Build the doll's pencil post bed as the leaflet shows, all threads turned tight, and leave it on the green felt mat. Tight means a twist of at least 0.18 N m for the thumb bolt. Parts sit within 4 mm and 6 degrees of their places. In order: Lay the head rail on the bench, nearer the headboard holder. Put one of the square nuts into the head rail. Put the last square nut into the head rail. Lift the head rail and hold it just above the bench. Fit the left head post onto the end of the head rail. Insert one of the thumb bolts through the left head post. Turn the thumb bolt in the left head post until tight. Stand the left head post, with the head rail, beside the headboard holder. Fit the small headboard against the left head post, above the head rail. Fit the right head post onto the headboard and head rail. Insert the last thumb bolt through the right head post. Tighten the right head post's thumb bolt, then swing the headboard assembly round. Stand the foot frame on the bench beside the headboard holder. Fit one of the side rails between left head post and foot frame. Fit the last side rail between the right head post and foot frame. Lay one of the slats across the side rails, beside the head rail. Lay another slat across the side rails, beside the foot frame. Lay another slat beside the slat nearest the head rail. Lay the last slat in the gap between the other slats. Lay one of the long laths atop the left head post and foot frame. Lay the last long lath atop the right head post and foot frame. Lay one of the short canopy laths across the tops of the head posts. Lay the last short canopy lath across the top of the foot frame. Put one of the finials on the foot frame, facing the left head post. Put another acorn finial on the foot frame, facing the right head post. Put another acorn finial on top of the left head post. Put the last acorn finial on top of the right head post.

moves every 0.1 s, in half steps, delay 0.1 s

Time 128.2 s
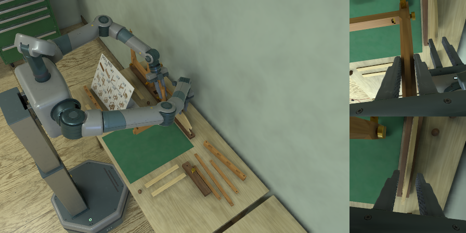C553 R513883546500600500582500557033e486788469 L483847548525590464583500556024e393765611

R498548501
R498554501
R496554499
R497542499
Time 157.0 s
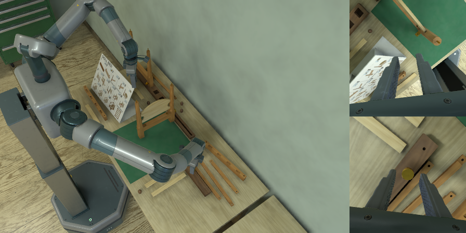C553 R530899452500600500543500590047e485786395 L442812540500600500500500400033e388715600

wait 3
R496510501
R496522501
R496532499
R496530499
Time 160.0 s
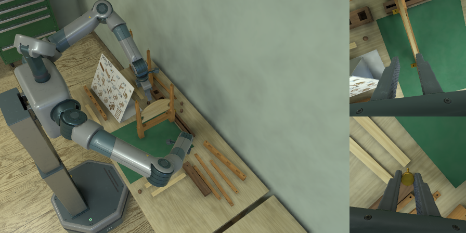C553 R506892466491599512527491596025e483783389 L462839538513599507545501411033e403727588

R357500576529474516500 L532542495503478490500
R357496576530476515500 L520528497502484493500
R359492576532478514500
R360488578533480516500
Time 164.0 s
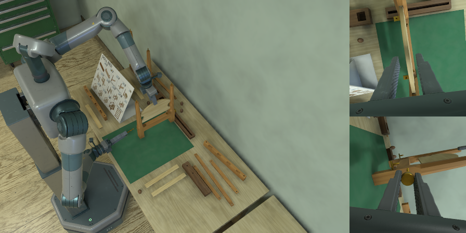C553 R424895510579500561520406473025e372860390 L468847537516598511557500418033e410732582

R525508506
hold
hold
hold
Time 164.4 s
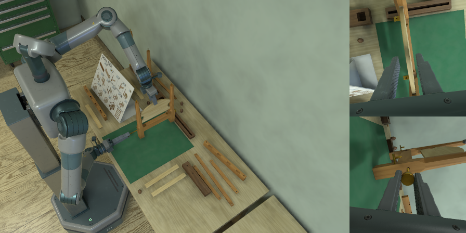C553 R428897510582501557519405474025e369861395 L468847537516598511557500418033e410732582

hold
L499510503
L501526504
L504546505
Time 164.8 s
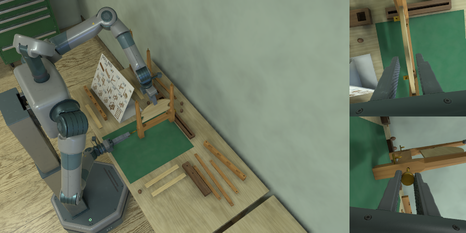C553 R428896510582501557519405474025e369861395 L468847538516598511557500418033e410733582

L506556504
L506554504500498500500
L503542503
L501524502
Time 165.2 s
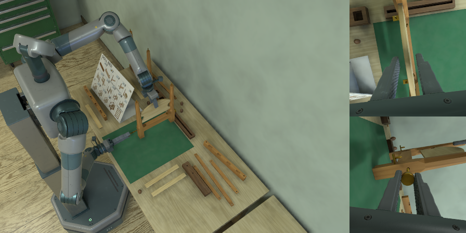C553 R428897510582501557519405474025e369861395 L469856538516598511557500418033e412739582

hold
hold
L498498501500500500467
hold
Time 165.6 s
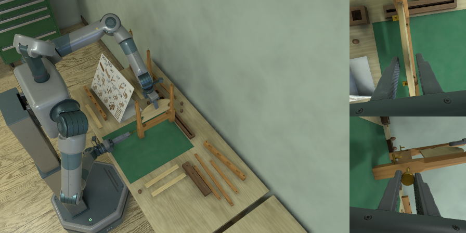C553 R428896510582501557519405474025e369861395 L470858539516598511557500418032e412741581

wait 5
L497500499
L497502499
hold
hold
R501498502
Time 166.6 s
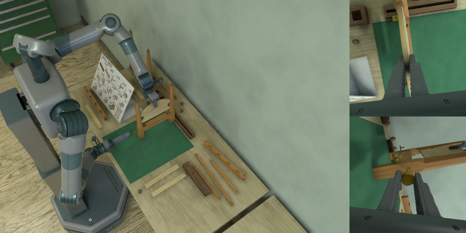C553 R428896510582501557519405474025e369861395 L470858539516598511557500418008e413741581

R506498504
R510496505e513504506
R513496506
R511496507
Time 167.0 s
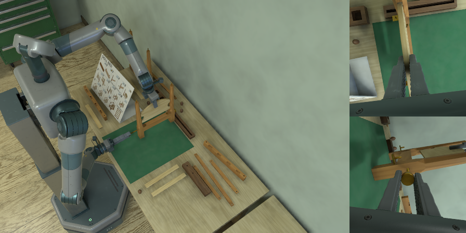C553 R430896511582500557518405474025e370862395 L470858539516598511557500418008e413742581

R511498507
R511498507
R511498509
R511498509
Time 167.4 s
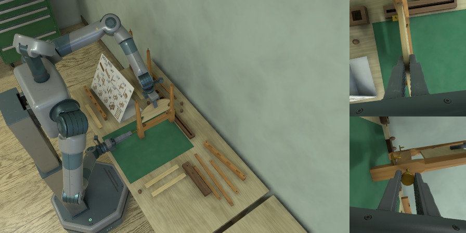C553 R432896512582501557519405474025e371862396 L470858539516598511557500418008e413741581

R511498509
R510498509
R510498509
R510498509
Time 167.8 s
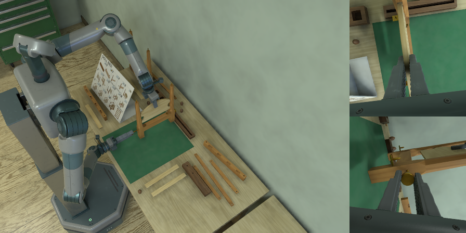C553 R434896514582500557518405474025e372863397 L470858539516598511557500418008e413741581

R511498509
R511498509
R511498509
R511498509
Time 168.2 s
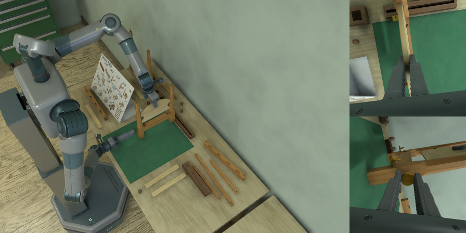C553 R436896515582501557519405474025e373863398 L470858539516598511557500418008e413741581

R511498509
R511498509
R510498509
R510498509
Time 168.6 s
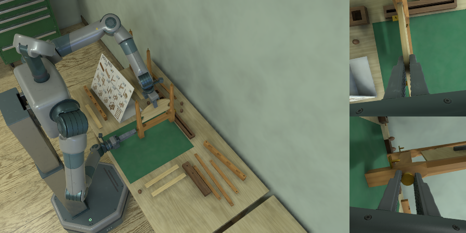C553 R438896517582501557519405474025e374864400 L470858539516598511557500418008e413741581

R509498508
R511498507
R511498509
R509498508
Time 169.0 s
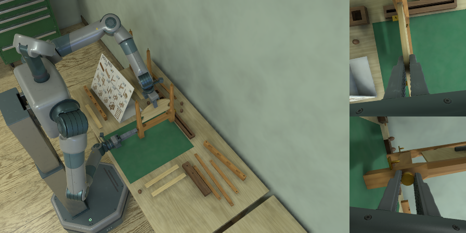C553 R440896518582501557519405474025e375864401 L470858539516598511557500418008e413741581

hold
R498498501 L498498501
hold
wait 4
R500498500499500498500
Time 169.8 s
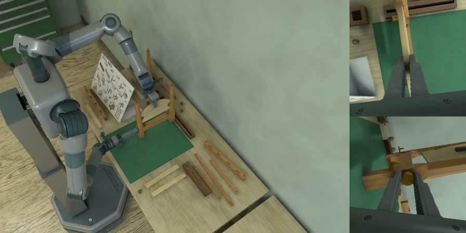C553 R441896518582501557519405474025e376865402 L470858539516598511557500418008e413741581

R500500500507500502500
R500500500538500525500
R500498500574500551500
R500498500604500570500
R501498502616500581500
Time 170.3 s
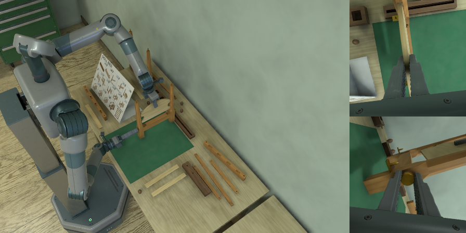C553 R441896518582500557528413459025e377865401 L470858539516598511557500418008e413741581

R501498502621502583500
R500498500622500585500
R500498500622500585500
R500498500622500585500
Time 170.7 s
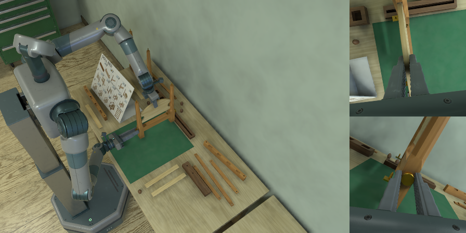C553 R441896518582500557555476420025e382865401 L470858539516598511557500418008e413741581

R501498502622502585500
R499500503622502585500
R499500503622502585500
R499500503616500581500e528500503
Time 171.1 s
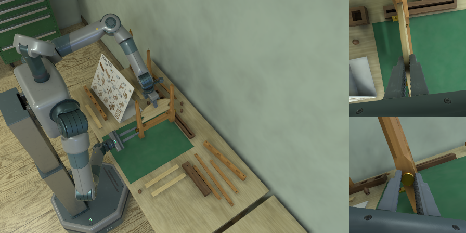C553 R441896518582500557547556432025e386865401 L470858539516598511557500418008e413741581

R500498500585500558500
R500498500541500528510
R500498500480500486500
R498498501431500452500
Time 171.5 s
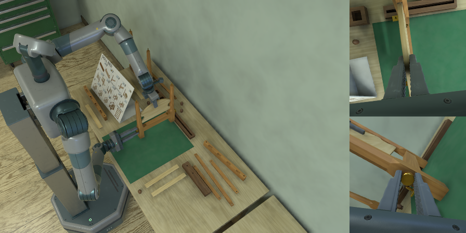C553 R441896518582500557519594472034e390865401 L470858539516598511557500418008e413741581

R496500501398500429500
R496500501382500420500
R496498501379500417500
R497498499378500415500e481500500
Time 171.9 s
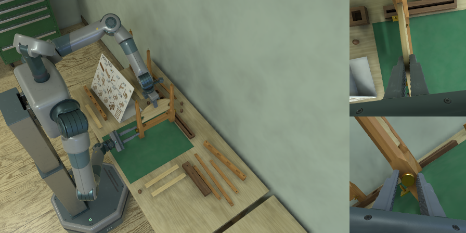C553 R441896519582500557544562435035e387865401 L470858539516598511557500418008e413741581

R497498499378498415500
R497498499378500415500
R498498501378500415500
R498498501378500415500
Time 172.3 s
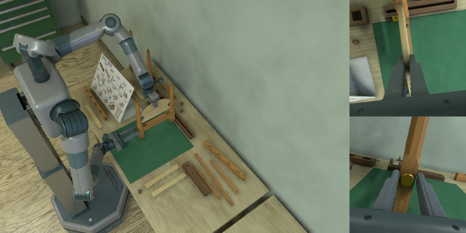C553 R441896518582500557556483419035e383865401 L470858539516598511557500418008e413741581

R498498501376500416500
R497498499384500419500e472498503
R498498501415500442500
R498498501459500472465
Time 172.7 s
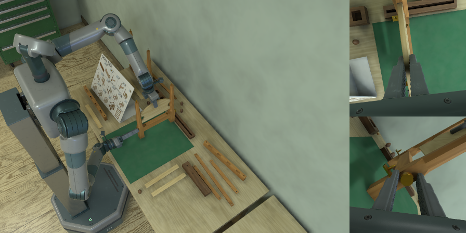C553 R441896519583500557530416455035e377865402 L470858539516598511557500418008e413741581

R498500501520500514500
R498498501571500548500
R498500501602500571500
R498500501616500581500
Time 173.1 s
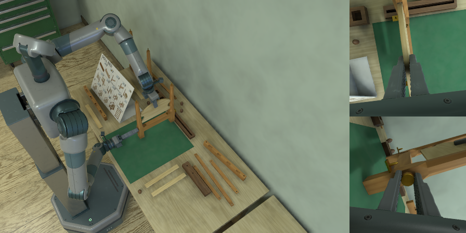C553 R441896519583500556528413459025e378865402 L470858539516598511557500418008e413741581

R498500501621500583500
R498498501622500585500
R498498501622498585500
R498498501622498585500
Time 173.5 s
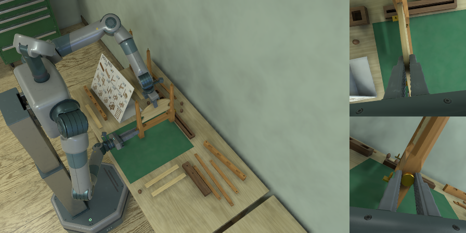C553 R441896518583500556554476420025e382865402 L470858539516598511557500418008e413741581

R498498501624500584500
R498498501623500583500e532502502
R498498501623500583500
R498498501616500579500
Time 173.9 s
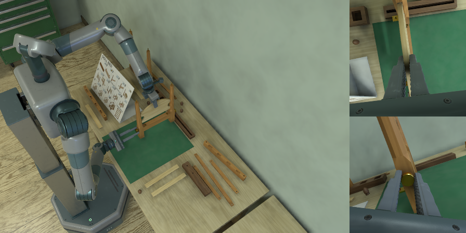C553 R441896518583501556546556431025e387865401 L470858539516598511557500418008e413741581

R498498501585500558500
R498498501547500533500
hold
hold
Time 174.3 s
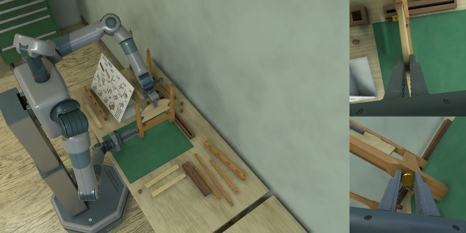C553 R441896519582501557518594472025e390865401 L470858539516598511557500418008e413741581

hold
hold
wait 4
R500498500463500472510
R500498500425500447500
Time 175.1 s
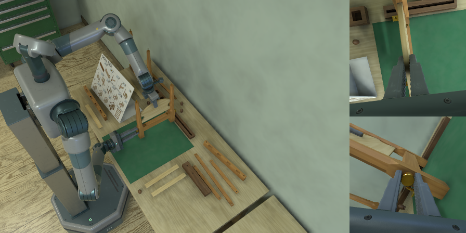C553 R441896519582501557517595473025e390865401 L470858539516598511557500418008e413741581

R498498501394500426500
R496500501381500418500e484500501
R496498499378500415500
R498498501378500415500
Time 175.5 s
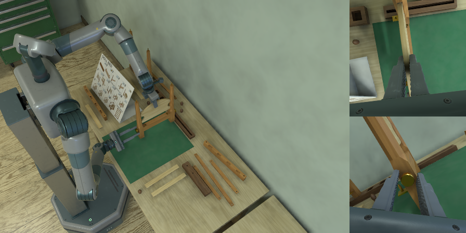C553 R441896519583500556548553430035e387865401 L470858539516598511557500418008e413741581

R498498501378500415500
R498498501378500415500
R497498499378500415500
R497498499378500415500
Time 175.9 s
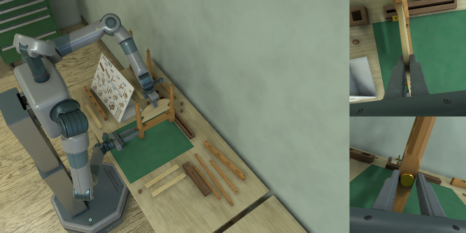C553 R441896519583500556554473420035e384865402 L470858539516598511557500418008e413741581

R497498499379500417500e473498501
R497498499384500421500
R498498501415500442500
R498498501459500472465
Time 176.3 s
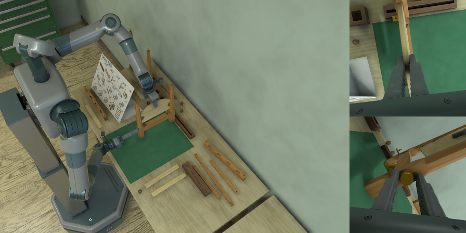C553 R441896518582500557526412461035e379865402 L470858539516598511557500418008e413741581

R496498499519500513500
R497498499569500548500
R497500499602500571500
R498500501616500581500
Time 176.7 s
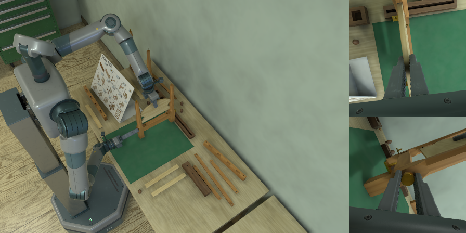C553 R441896518582500557532418453025e378865402 L470858539516598511557500418008e413741581

R498500501621500583500
R498498501622500585500
R498498501622500585500
R498498501622500585500
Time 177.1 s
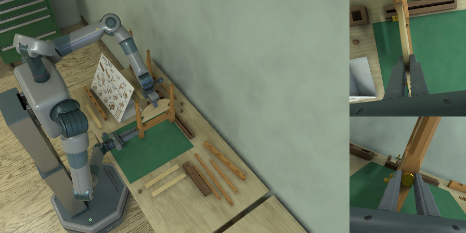C553 R441897518583500556556486418025e383865402 L470858539516598511557500418008e413741581

R498498501623500583500
R497498499623500583500e532502502
R497498499623500583500
R498498501616500581500
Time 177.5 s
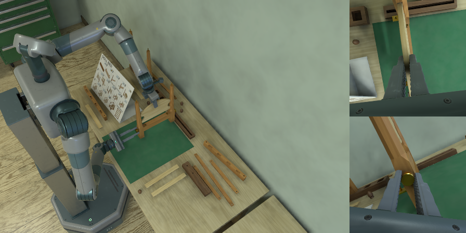C553 R441897518582500557543564437025e387865401 L470858539516598511557500418008e413741581

R498498501583500558500
R498498501541500528510
R497498499480500486500
R497498499431500452500
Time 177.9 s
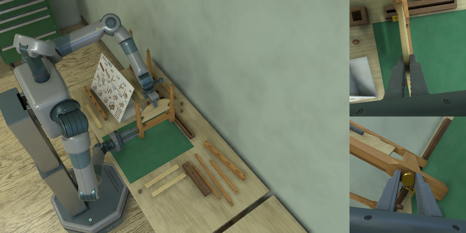C553 R441897519582501557519594471035e390865401 L470858539516598511557500418008e413741581

R497498499398500429500
R498498501384500419500e484500503
R496498501379500417500
R498498501378500415500
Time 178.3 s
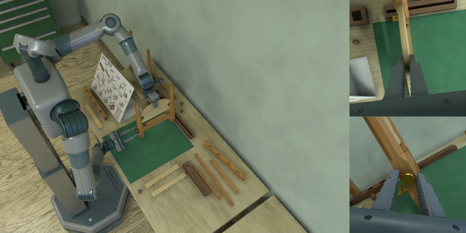C553 R441896518582501557548553430035e388865401 L470858539516598511557500418008e413741581

R498498501378500415500
R497498499378498415500
R497498499378498415500
R497498499378500415500
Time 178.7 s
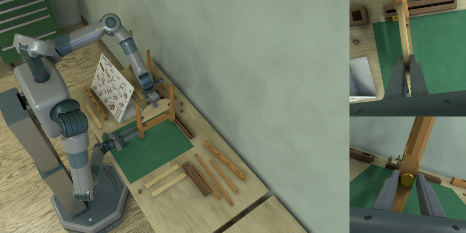C553 R441896518582500557554473421035e384865401 L470858539516598511557500418008e413741581

R498498501378500415500e472500505
R496500501384500419500
R498498501415500442500
R498498501459500472465
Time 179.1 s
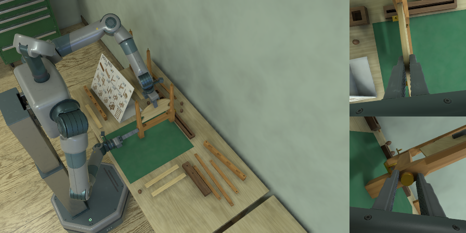C553 R441896518582500557526411462035e379865402 L470858539516598511557500418008e413741581

R498498501520500514500
R498498501569500548500
R498498501602500571500
R498498501616500581500
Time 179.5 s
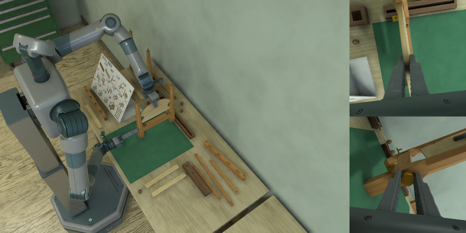C553 R441896519582500557533418453025e378865402 L470858539516598511557500418008e413741581

R498498501621500583500
R498498501623500583500
R498498501623500583500
R498498501624500584500
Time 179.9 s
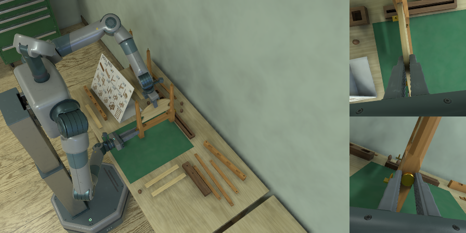C553 R441896519583500556556486418025e383865401 L470858539516598511557500418008e413741581

R498498501622500585500
R497498499622500585500e532500500
R498498501621500583500
R498498501616500579500
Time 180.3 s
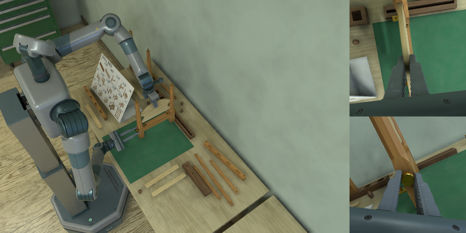C553 R441896519582501557543564437025e387865401 L470858539516598511557500418008e413741581

R498498501585500558500
hold
R499498498519500513500
hold
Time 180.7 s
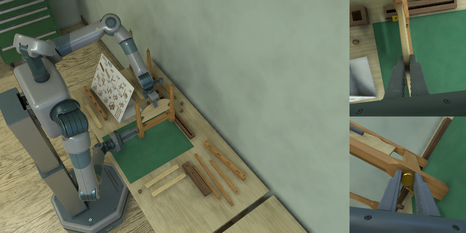C553 R441897519582501557518595473025e391865401 L470858539516598511557500418008e413741581

hold
R498498501
R498498501480502486510
R498498501444502460500
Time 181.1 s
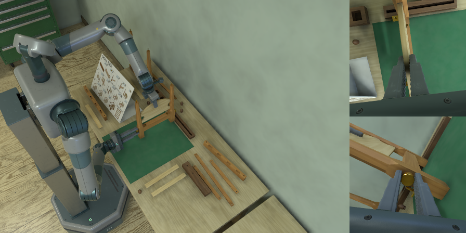C553 R441897518582501557517595474025e391865401 L470858539516598511557500418008e413741581

R498498501408500436500
R497498499387500422500
R496498499380500416500e483500499
R496498499378500415500
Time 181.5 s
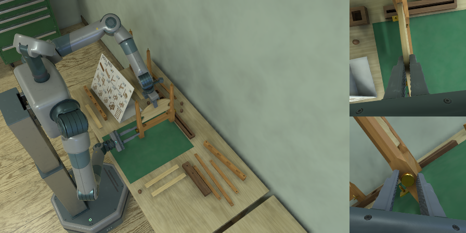C553 R441896519582501557544562435035e388865401 L470858539516598511557500418008e413741581

R498498501378500415500
R498498501378500415500
R498498501378500415500
R497500499378500415500e477500501
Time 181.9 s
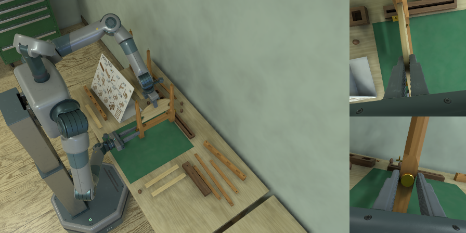C553 R441896519583500556556483419035e385865402 L470858539516598511557500418008e413741581

R498498501378500415500
R498498501379500417500
R498498501398500431500
R497498499434500455500
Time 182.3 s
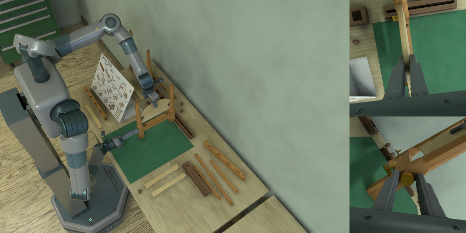C553 R441896519582500557530416455035e380865402 L470858539516598511557500418008e413741581

R498498501489500493465
R498498501547500533500
R498498501588500561500
R498500501611500576500
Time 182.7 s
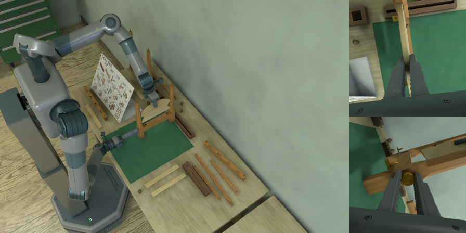C553 R441896519582500557528413459025e378865402 L470858539516598511557500418008e413741581

R498500501619500582500
R497500499622500585500
R497498499622500585500e538500500
R498498501622500585500
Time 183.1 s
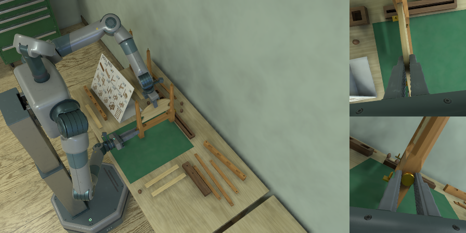C553 R441897518583500557555476420025e383865402 L470858539516598511557500418008e413741581

R498498501622500585500
R498498501623500583500
R498498501623500583500
R498498501624502584500
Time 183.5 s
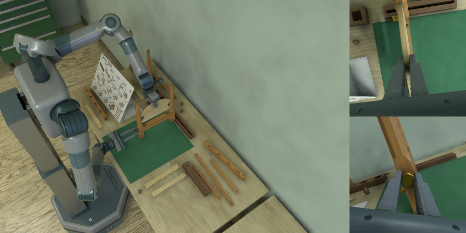C553 R441897519582500557547556432025e388865401 L470858539516598511557500418008e413741581

R498498501602500571500
R498498501566500545500
R499498498511500507510
R499498498453500467500
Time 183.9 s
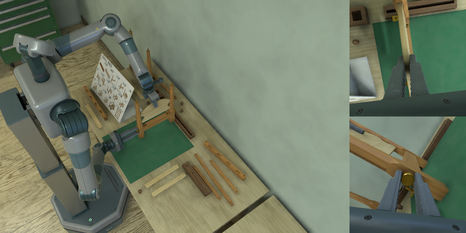C553 R441897519582500557519594472027e390865402 L470858539516598511557500418008e413741581

R497498499411500437500
R498498501387500422500e486502503
R496498501380500416500
R498498501378500415500
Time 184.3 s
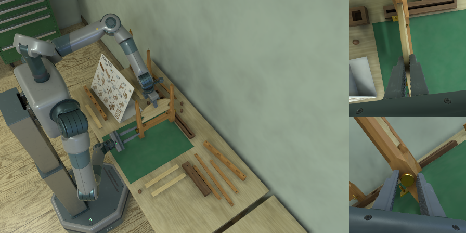C553 R441896519582500557544562435035e389865401 L470858539516598511557500418008e413741581

R498498501378500415500
R498498501378500415500
R498498501378500415500
R497498499378500415500
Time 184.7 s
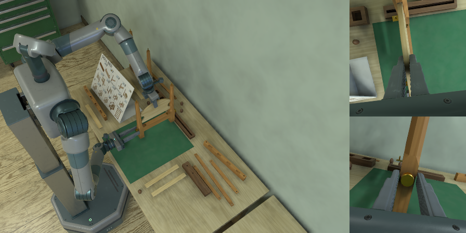C553 R441896519582500557556483419035e385865402 L470858539516598511557500418008e413741581

R497498499378500415500e475500500
R497498499378500415500
R498498501398500429500
R498498501434500455500
